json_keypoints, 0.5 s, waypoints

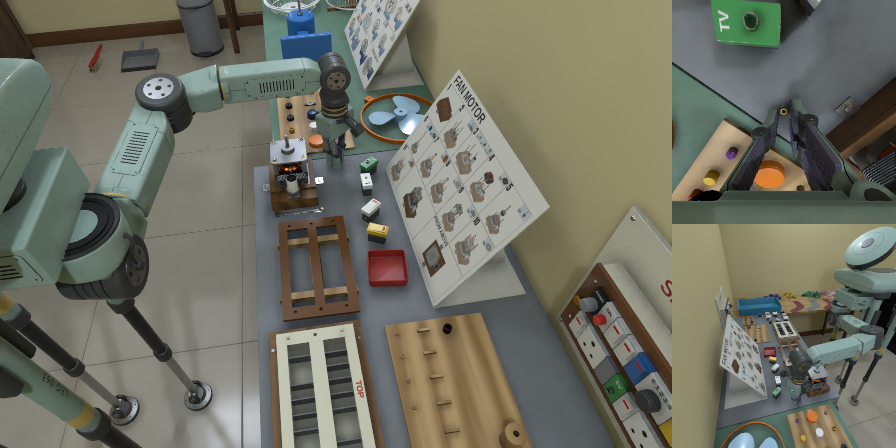R 667 405 18, 0 0 -100, -77 -64 0, 14. Base. Camera 571 -477 770, 6 66 -75, 99 -14 -4
{"arm": {"points": [666.4, 404.6, 137.7, 679.6, 415.5, 17.7, 653.5, 393.8, 17.7]}, "base": [0.0, 0.0, 0.000]}

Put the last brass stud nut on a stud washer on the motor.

{"arm": {"points": [666.4, 404.7, 136.7, 676.7, 413.1, 16.7, 656.6, 396.3, 16.7]}}
